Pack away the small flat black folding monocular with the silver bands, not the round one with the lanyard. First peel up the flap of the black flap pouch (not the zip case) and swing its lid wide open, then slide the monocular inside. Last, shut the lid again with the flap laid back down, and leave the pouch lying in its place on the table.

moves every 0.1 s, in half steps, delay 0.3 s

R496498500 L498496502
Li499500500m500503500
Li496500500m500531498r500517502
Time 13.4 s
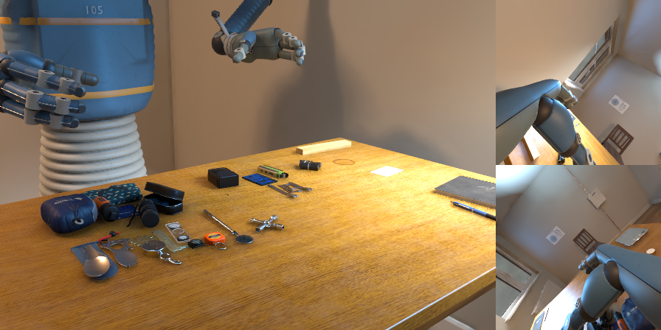C517 R420532488596522517516503401153t526483696i537667699m507668700r478668694e357420531 L515524626505523403402519499154t526517696i537333699m507332700r478331694e520455762

R498496500 Li493500499m501569477r500566490
Li492500499m503584440r502592454
Li494499499m503558434r504576417
Lm502523455r504533429
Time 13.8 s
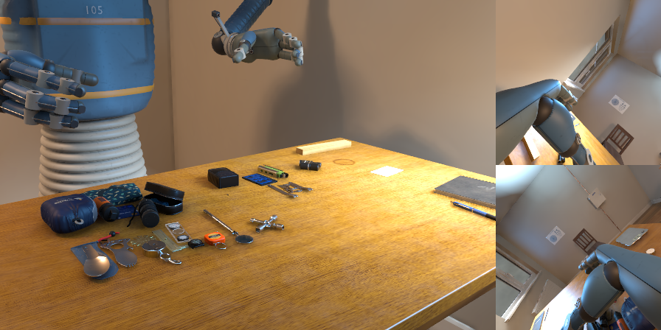C517 R420532488596522517516503401153t526483696i537667699m507668700r478668694e357420531 L515524626505523403402519499147t526517696i534333698m507355698r478345695e520455763

Li499500500
Lm501502490r500499490
Lm501500493
Rt511506502i500505498m500501500 Lr500500499
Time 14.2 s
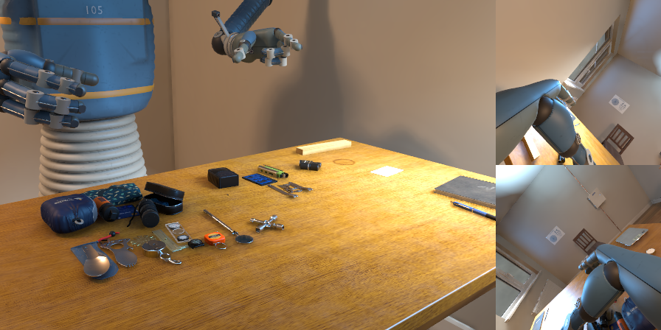C517 R420532488596522517516503401153t526483696i537667699m507668700r478668694e357420531 L515524626505523403402519499111t527518696i527332697m510429627r482436609e520455763

Rt559542501i503524489m500514498r499506498 Lm500500499
Rt591589479i506545473m500536493r498519493
Rt577626447i509552462m501554481r494546477
Rt513632427i506535471m501555468r494545474
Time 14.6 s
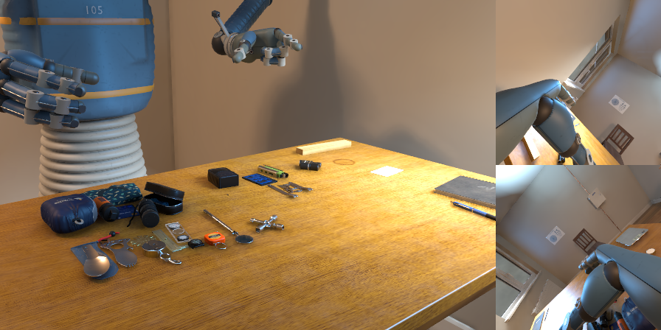C517 R420532488596522517516503401153t535487698i537669698m507669700r478669694e357420531 L515524626505523403402519499111t526518696i527333697m511430620r482435606e520455763

Rt471594443m501529480r494535474
Rt471543473i501508491m500515486r497514487
Rt486510495i499503497m500504497r499505495
Rt497486512i490468524m499470519r501482514
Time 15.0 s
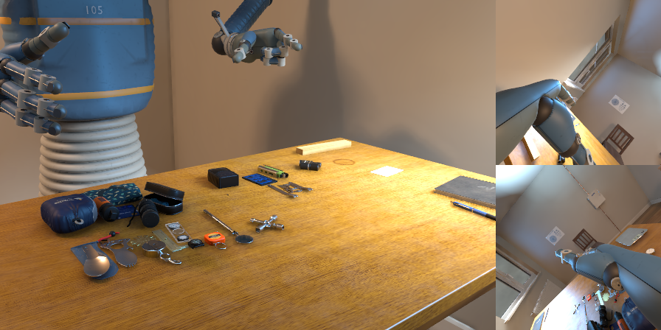C517 R420532488596522516516504401052t611651626i545721664m508737671r471722665e357420531 L515524626505523403402519499111t526518696i527333697m511430620r482435606e520455763

Rt489464520i485413542m499384528r504421533
Rt472444517i488381533m502342474r509358498
Rt453433499i497396508m504380428r510369435
Rt458447491m504453432r507429422
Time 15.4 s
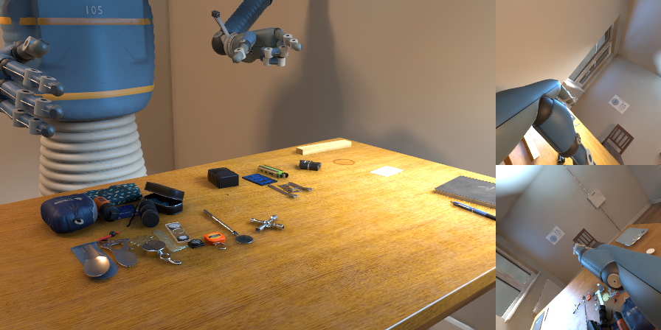C517 R420532488596522517517503401014t593646635i535683691m507689695r471695682e357420531 L515524626505523403402519499111t526518696i527333697m511430620r482435606e520455763

Rt474468492i502479495
Rt485492490i501495498m500499492r501498488
Rt491498494r500501492 Lt500499500i500501500
R498498502496498500500t496501495i500498499r500501494 L493500491504502500500t500491502i500509503
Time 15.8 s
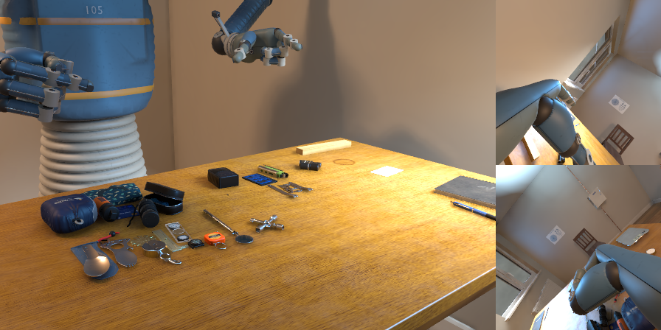C517 R420532488596522517517503401000t547572637i531582700m511570622r481564614e357420531 L515524626505523403402519499111t526518696i527333697m511430620r482435606e520455763

R498500504490494501500t498501497 L489508475508506501500t500486502i500513502
R503502508482490504500t499502497 L486516457516512500500t500487501i499517501
R507508511476488504500 L484522443526518501500t500492500
R516516520472486505500t499503497 L481526434534522501500i500511500
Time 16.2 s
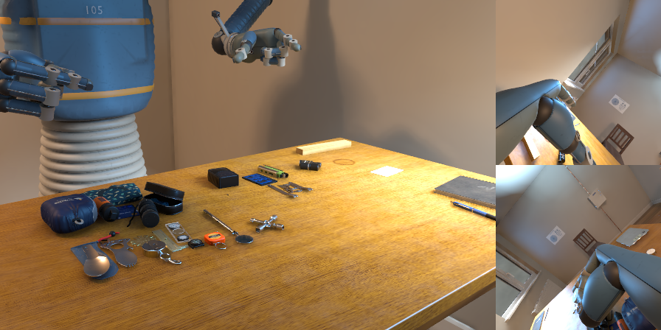C517 R420532489596523517518501402000t538568632i532576698m510570620r482565607e357420531 L515525624504524403402519501099t526510698i527342700m511430620r482435606e521454760

R521520532470484505500 L478530426538524500500i500513500
R530526541470484505500 L476536418538524498500t500496498i500513500
R535532547470484505500t500503498 L475540408538524496500t500490500i500512500
R539538552472484505500e552550521 L474544402540524494500t500488500i500512499
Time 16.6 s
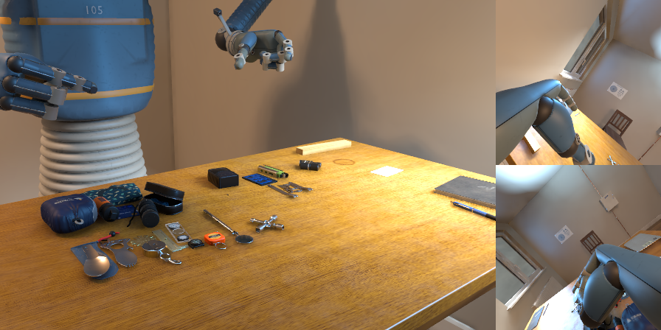C517 R422535491593529521525488404000t537568631i532576698m510570620r482565607e361424532 L512530614493539408402517515081t527501698i526360700m511430620r482435606e525446751

R544542558472484505500 L471548394539526492500t500488500i501512494
R547544564472484505500 L469550393539526492500t500489500i502512487
R549548565472486505500 L467554389537526490500t500489500i504512481
R549548567472486505500 L467554389537526488500t500489500i502503491
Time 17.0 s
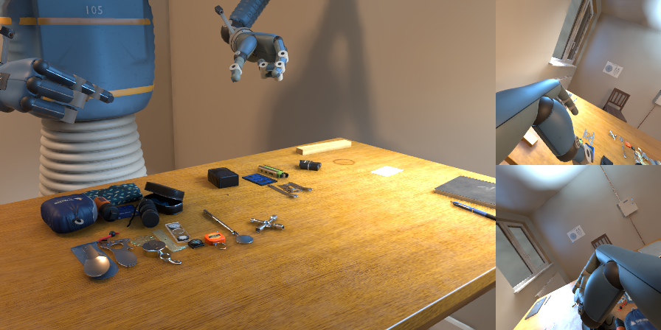C517 R429541500590536524535473410000t537568630i532576698m510570620r482565607e369431535 L508539599481557420406514532059t527489698i527377697m511430620r482435606e530434727

R551550567475486507500 L466556387537526486500t500490495i501503493
R551550565474486505500 L466556387535524484500t501490489i500501497
R551550565474486505500e550552537 L466558387534524482500t502489483
R551550565474486505500e539548530 L467560389532526481500t502492485
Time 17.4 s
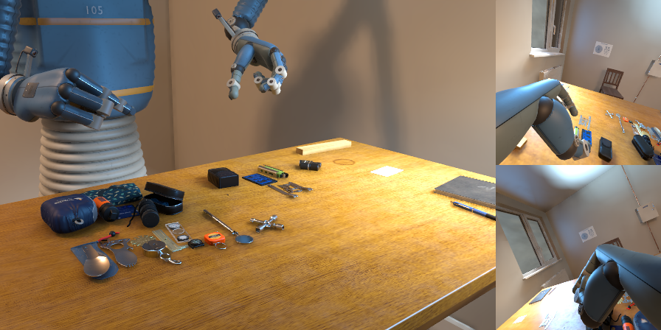C517 R437550510587543525543461419000t537568630i532576698m510570620r482565607e377439540 L502551581473573437413510548040t527474697i530387681m511430620r482435606e527423696

R553550563475486507500e522542516 L467560393532526479500
R555550563475486507500e520540516 L470560399532526477500t500498495
R553552563475486507500e509540505 L472556402530526475500t499501503i500502499m500500499r500500499
R554550561475484507500e513540511 L473556408527526473500t500501501i500501500m499500500r500500501
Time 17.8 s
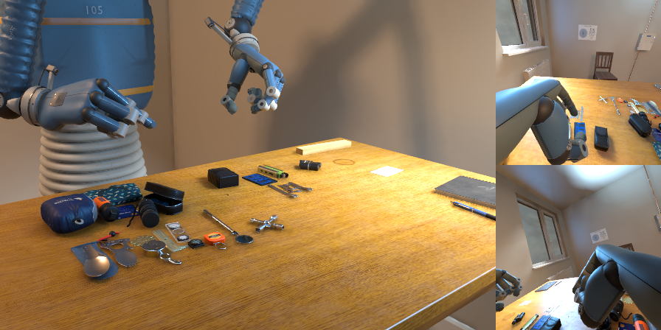C517 R446559521583550525551451429000t537568630i532576698m510570620r482565607e384446545 L497562564472585456422506563027t529462679i530389678m511430620r482435606e516417666

R554552559473484507500e511540509 L475556416527526473500t500499500i500501500m499500500r500500501
R554550555471484507500e509538507 L476554426525526471500t501498496i500499500m500500501
R551550551471484507500e504538504 L479550434523526472500i500499500m501500500e410516405
R549546545471486507500e498534498 L482548446523526470500e372530384
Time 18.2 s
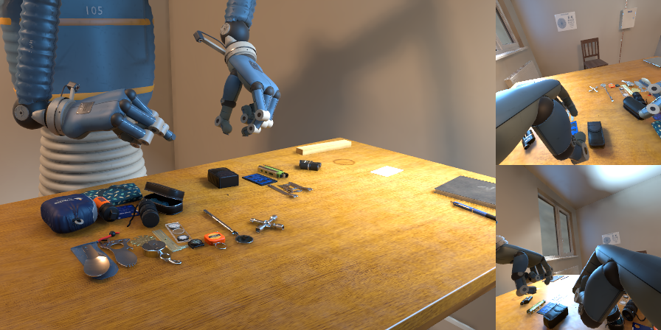C517 R454567529580555524557444440000t537568630i532576698m510570620r482565607e385450546 L494572551476593473433504574028t529463679i530390678m510430620r482435607e504416647

R546544540471484507500e502534504 L486548457521526470500e368538391
R541536530473486507500e505528506 L489540469517526470500
R530528519479488506500e505524506 L494530479513522473500
R519516510484492504500e498518498 L497518490510516479500
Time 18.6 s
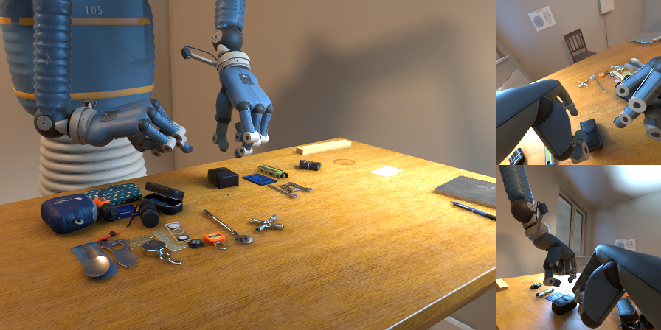C517 R463577538575562521564437456000t537568630i532576698m510570620r482565607e387455548 L491582542486599491445500584026t530461676i530389678m511430620r482435607e487419629

R509506505e498514498
hold
hold
hold
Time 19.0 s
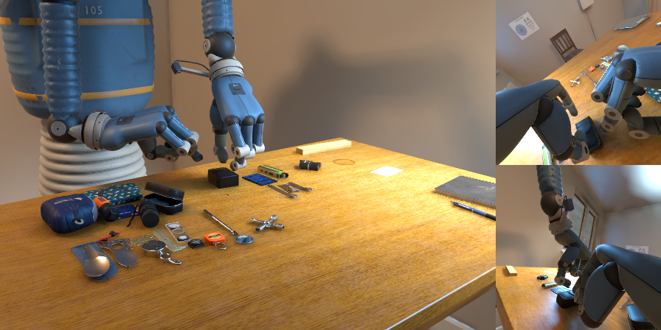C517 R468582540572566518568434468000t537568630i532576698m510570620r482565607e388458548 L491587539498600500456499590026t530461676i530389678m511430620r482435607e470422616

hold
hold
hold
R498494502 L498494504
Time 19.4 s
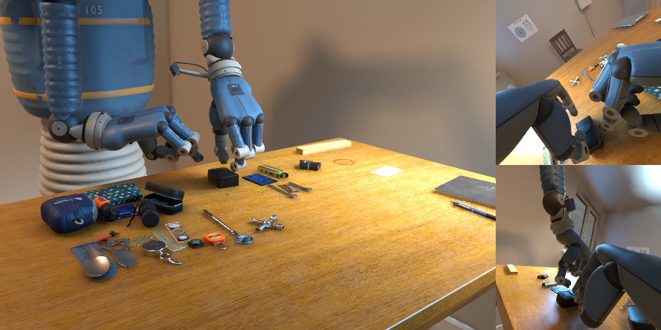C517 R468582540572567518569434469000t537568630i532576698m510570620r482565607e388458548 L491588538500600500456500590026t530461676i530389678m511430620r482435607e467422614

hold
R498494504
hold
R498496502
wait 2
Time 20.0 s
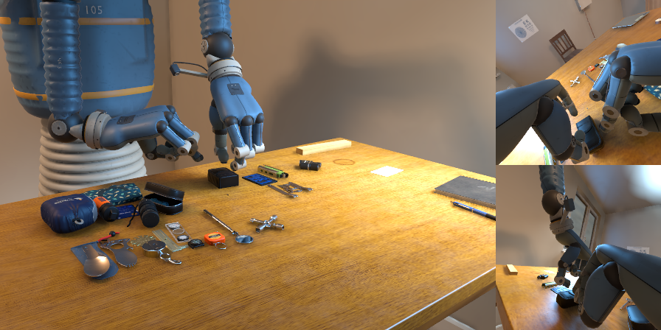C517 R468582540572567518569434469000t537568630i532576698m510570620r482565607e388458548 L491587539500600500456500590026t530461676i530389678m511430620r482435607e467421615

hold
R500500502 L500500500
R504502504 L500506500
R506504503 L500510498
R506506503 L500510498
R504506504 L500510498
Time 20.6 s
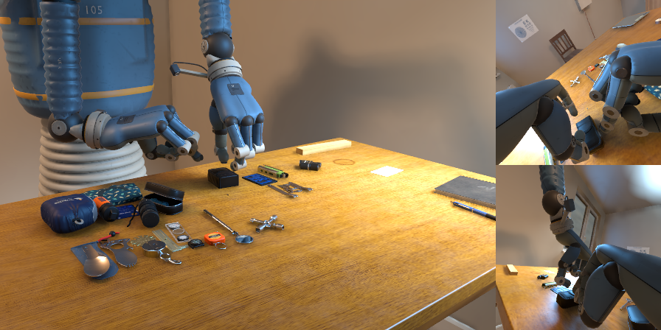C517 R468582541572567518569434469000t537568630i532576698m510570620r482565607e388458548 L491588539500600500456500590026t530461676i530389678m511430620r482435607e467422614

R504506504 L500508498
R506504503 L498510500
R506504503 L498508500
R506504503 L498508502
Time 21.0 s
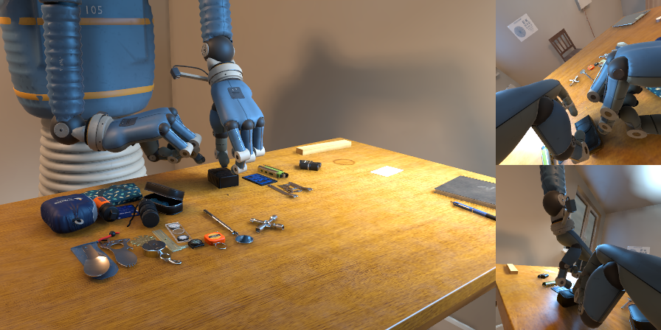C517 R469584541572567518569434469000t537568630i532576698m510570620r482565607e388459549 L491590538500600500456500590026t530461676i530389678m511430620r482435607e467424614

R504504502 L498508502
R504502502 L500508502
L500508500
R500498502 L500508500
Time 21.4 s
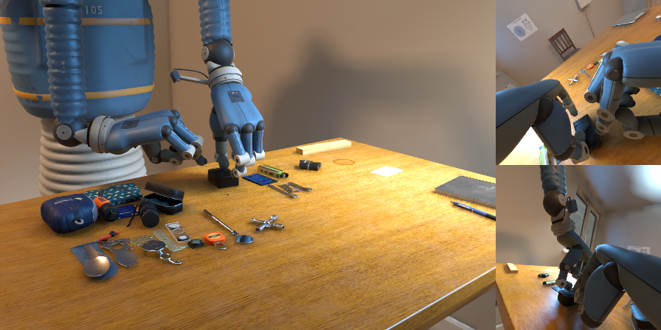C517 R470585541572567518569434469000t537568630i532576698m510570620r482565607e388460549 L491592538500600500456500590026t530461676i530389678m511430620r482435607e467426613

R498496502 L498496502
hold
hold
hold
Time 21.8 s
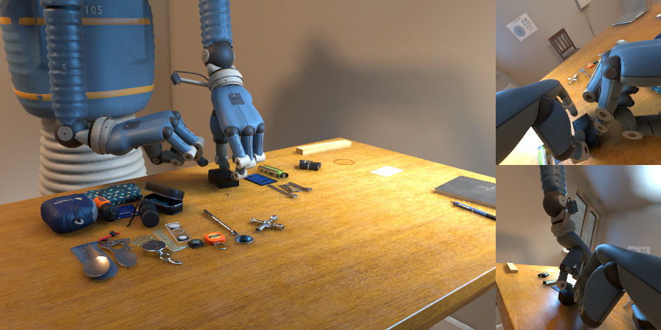C517 R471586541572567518569434469000t537568630i532576698m510570620r482565607e388461549 L491593538500600500456500590026t530461675i530389678m511430620r482435607e467427613

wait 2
R506504501 Lt500497500i501505500
R515510505 Lt500490500i501512500
R519512506e496526498 Lt500490500i501512500
R519510510e491526493 Lt500495500i501505500
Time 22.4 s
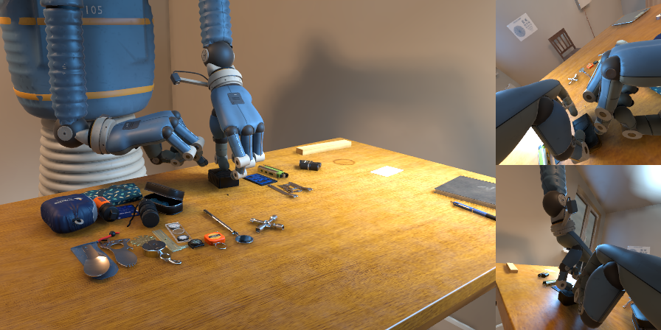C517 R471585541572567518569434469000t537568630i532576698m510570620r482565607e388461549 L491593538500600500456500590026t530461676i530389678m511430620r482435607e467427613

R517508510e489520491 Lt500501500i500501499r500500499
R515506511e487518489 Lt500499499i501503498m500500497r500500497
R513506509e489520491 Lm500501495r500500495
R509504507 Lt500496499i501504499m500501495r500500495
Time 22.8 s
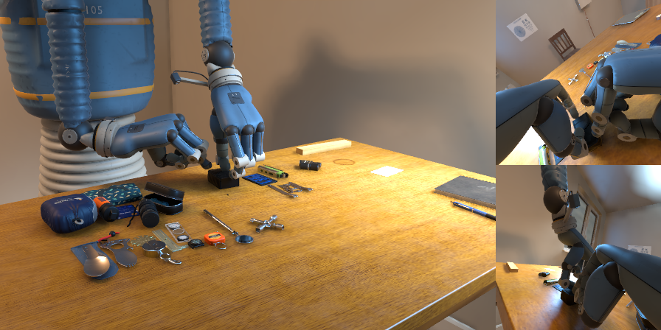C517 R474588542572567518569434469000t537568630i532576698m510570620r482565607e388463549 L491592538500600500456500590015t530454676i531398679m511430620r482435607e467427613

R507504505 Li500504499m500500495r500500495
R507504505 Lm500500495r500499496
L500496500504500504500m500500496r500499496
R502502504i499503501 L500496500511500505500i501505498m500499496r500499496
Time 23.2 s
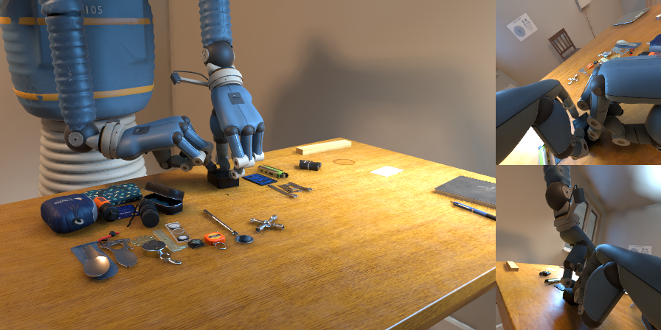C517 R476589543572567518569434469000t537568630i532576698m510570620r482565607e386465548 L491593538500600500456500590015t530455676i532398678m511431615r482435602e467427613

Ri499504501 L500494498517500508500
Ri500503501 L500492496521500510500t500495498i501506498m500499496r500499497
L500490496523500512500
L502490496527500513500m500499496r500498497
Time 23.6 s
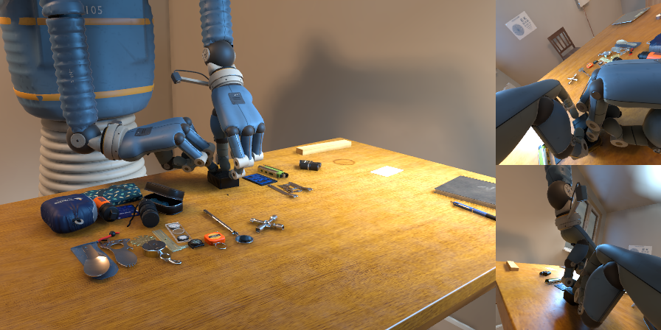C517 R477590543572567518569434469000t537568630i532576698m510570620r482565607e386466548 L491593538499600502456497590015t530455676i531398679m511430609r482434597e467427613

L503490494532498515500
Ri499501500 L503490492536500516500t501496499i501504499m500500501r499500500
L503490490540500516500m500501503r500501502
L503490492540500518500
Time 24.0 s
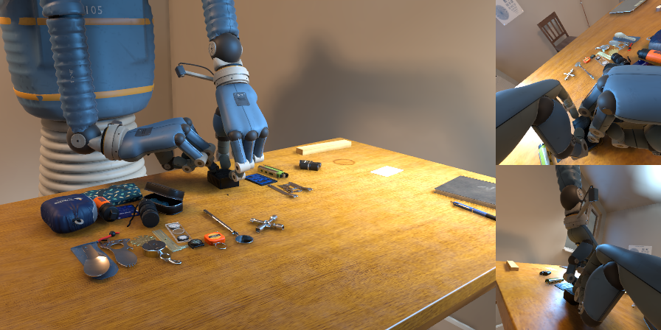C517 R477590543572567518569434469000t537570629i532577699m510570620r482565607e387466548 L491592538492598516457482589016t529455676i531398679m511429605r482433593e464427612

L501492494538500516500t500496499m500500502r500501502
L502492496534500515500
L500494498527500511500
hold
